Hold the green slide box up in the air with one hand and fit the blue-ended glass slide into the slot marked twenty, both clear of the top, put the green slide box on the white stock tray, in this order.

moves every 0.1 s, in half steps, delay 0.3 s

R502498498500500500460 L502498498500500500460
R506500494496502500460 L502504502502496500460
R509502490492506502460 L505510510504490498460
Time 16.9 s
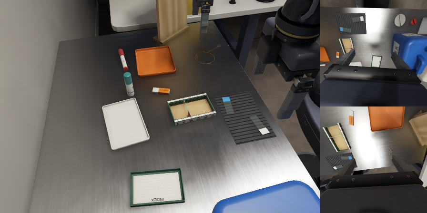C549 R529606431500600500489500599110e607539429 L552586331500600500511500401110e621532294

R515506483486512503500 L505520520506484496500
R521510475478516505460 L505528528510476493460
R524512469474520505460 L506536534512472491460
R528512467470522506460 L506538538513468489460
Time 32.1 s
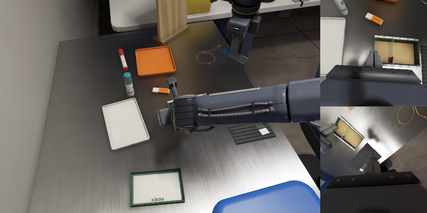C549 R552613397499600501548500588000e623532426 L505653372485579560597500524002e578570312

L516436497502490502500
L528434499506482504500
L540450500508474506500
L548466498510468507500
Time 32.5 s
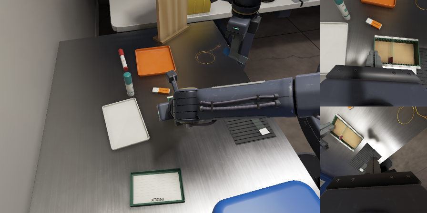C549 R552613397499600501548500588000e623532426 L505648372485579560597500524002e581566313

L554480497510466507500
R502498498 L552486493508466508500
R502504492 L554490495508466508500
R501510484 L554492495510466505500
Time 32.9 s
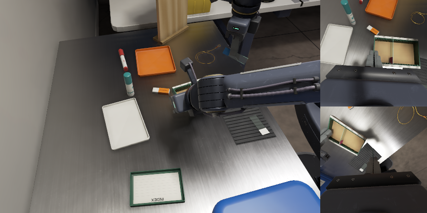C549 R552613397499600501548500588000e623532426 L511636372473575560592502539002e591552309

R501518476 L554494493510464505500
R499524474 L552494491510464507500
R497526482 L552494493508466508500
R496524492 L548492492508468508500
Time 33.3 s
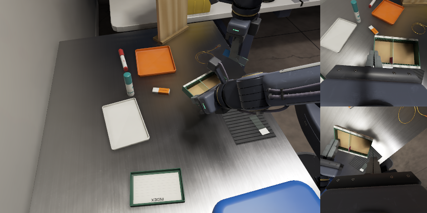C549 R552614396499600501548500588000e622532425 L523634371452568555577503564002e600544303

R498524500 L544492496508472508500
R496522502 L534494496506478506500
R498516502 L522496497504486502500
R500508500 L512498497502494502500
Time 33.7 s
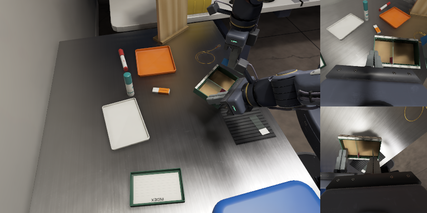C549 R551619392499600501548500588000e618533424 L534633369435562544558502582002e602543294

hold
hold
L502498500
hold
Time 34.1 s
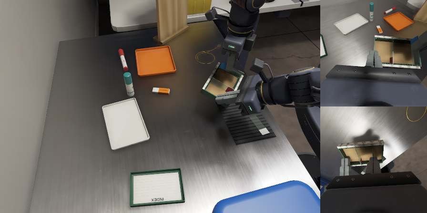C549 R550623392499600501548500588000e616533423 L539632369429559539548500588002e602543294

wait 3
L502498500
hold
hold
R500502500
R500506500500502500500 L502498500
R498508502
R498508500
R498508500
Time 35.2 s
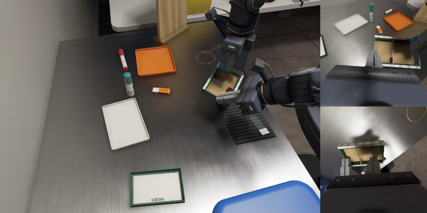C549 R550623392499600501548500588000e616533423 L539632369429559539548501588002e602543294

R500508500
R500508502
R500508500
R500508500
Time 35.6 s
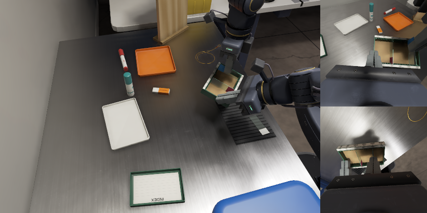C549 R550626393499600501549500587000e615534423 L539632369429559539548500588002e602543294

R500508500 L502498500502498500500
R500510500
R500510500 L502498500500500500500
R500508500
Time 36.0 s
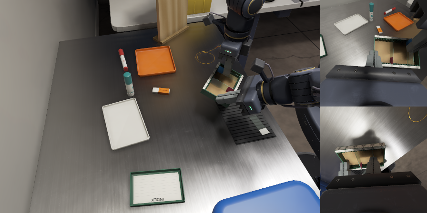C549 R549628393499600501549500587000e614534423 L539632369429559539548501588002e602543294

R500504500
R500502500
hold
hold
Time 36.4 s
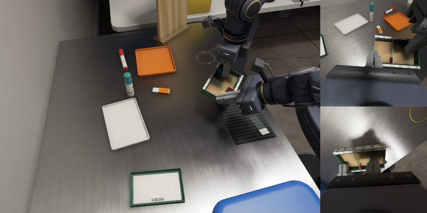C549 R549630393499600501549500587000e612534422 L539632369429559538548501588002e602543295

R502498498498500500510
hold
hold
hold
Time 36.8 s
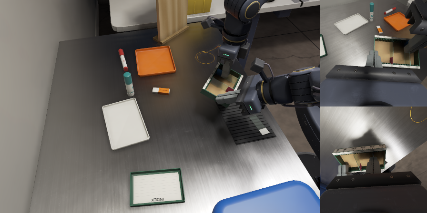C549 R548630393499600501549500587000e612534422 L539632369429559538548501588002e602543295

hold
R504490500
R508480498
R512462493
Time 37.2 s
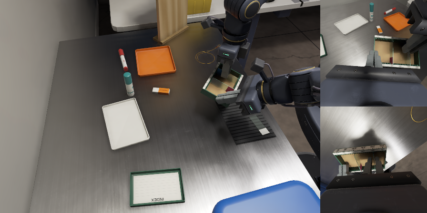C549 R548630393499600500549500587010e612534422 L539632369429559539548500588002e602543295

R516446493
R520430505 L492494496500496500500
R523424525 L478490493500492498500
R523438555 L457484488502484494500
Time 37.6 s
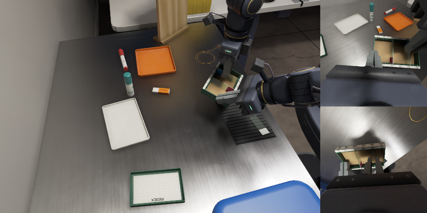C549 R550626393499600500549500587010e615534423 L539632369429559539548500588002e602543295

R520456579 L437478481502476492500
R516472585502502500500 L421470478499472490500
R514478577502500500540 L411466475499468490500e487508527
R511486558502500500540 L407468475499466490500
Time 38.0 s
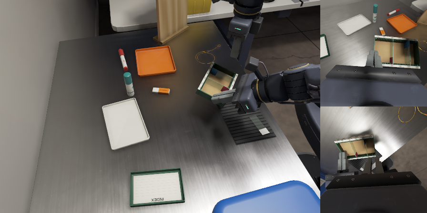C549 R553613396498600500548501588010e625532426 L536631368428560535544500590002e603542297

R506492536500500500540 L408476473499466488500
R503494518500500500540 L408486473501466488500
R502496506500500500540 L408498473501466490500
R504498500502500500540 L408512473499466490500
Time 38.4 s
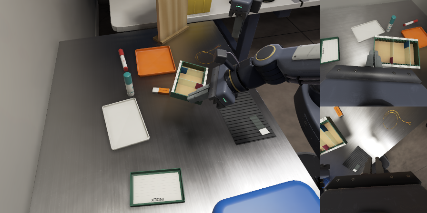C549 R557607415498600500549500587010e633532429 L515624363427566517520498598002e600544302

R504500498502500500540 L408520473499466490500
R502498498500500500536 L411532475501466490500
R502498498 L419540476502468492500
L435556479500474494500
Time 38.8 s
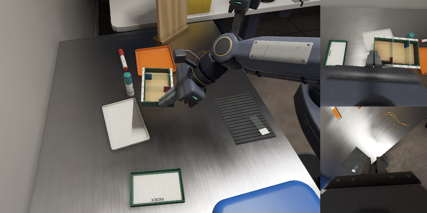C549 R557606417498600501549500587024e634532429 L495624358432573498495497600002e589555308

L451568484500482496500
L474566491500490500500
L492554494
L502534498
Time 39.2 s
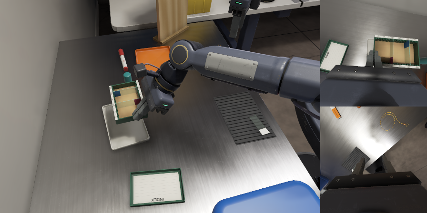C549 R557606417499600500549500587052e634532429 L479632354439578485474498596002e577576319

L502516500
L502504500500500500500
L502500498
hold
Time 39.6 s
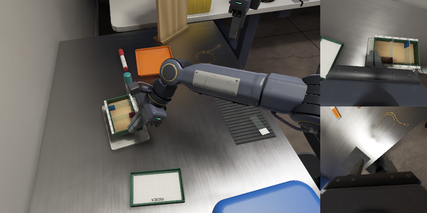C549 R557606417499600500549500587060e634532429 L474645352441579481468499595002e574586322

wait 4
L502496498
hold
hold
hold
L504504498
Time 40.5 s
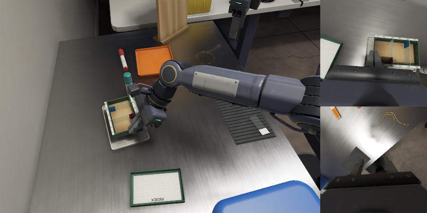C549 R557606417499600500549500587060e634532429 L473647352441579481468499595002e574586323

L504512498
L502516498
L502518498
L502516498
L502516498500500500510
